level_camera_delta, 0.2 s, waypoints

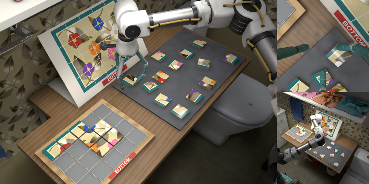R -37 800 785, -1 100 -3, 39 3 92, 69, tips 0 -41 199, 36 21 200, -35 20 199. Base. Camera 859, 1 74 67, 100 -1 0

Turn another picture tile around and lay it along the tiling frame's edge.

R506506538503524498500t500501500i500500500m499501500 B500500500
